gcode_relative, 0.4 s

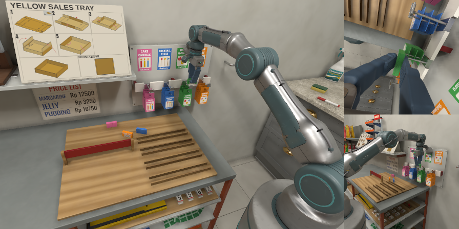R 769 -56 1065, 3 0 -100, 99 -16 3, 13. Base. Camera -17 554 1507, 69 -44 -57, -50 -87 7

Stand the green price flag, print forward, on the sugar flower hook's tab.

G91 G1 X-0.7 Y0.4 Z-1.7 A0.0 B0.0 C0.0 S10.1
